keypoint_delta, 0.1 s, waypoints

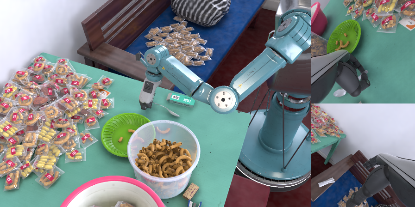R 96 804 1306, 0 100 0, -93 0 38, 96, tips 15 -12 123, 21 106 124, 4 106 125. L -14 1072 941, 17 94 30, 40 -34 85, 0, tips 19 -38 106, 19 -54 108, 7 -45 63. Camera 1085, 0 75 66, 100 -1 0

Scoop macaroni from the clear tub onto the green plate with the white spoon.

R500500500 L500499499501499504498502496t500505500i499494500m500500502
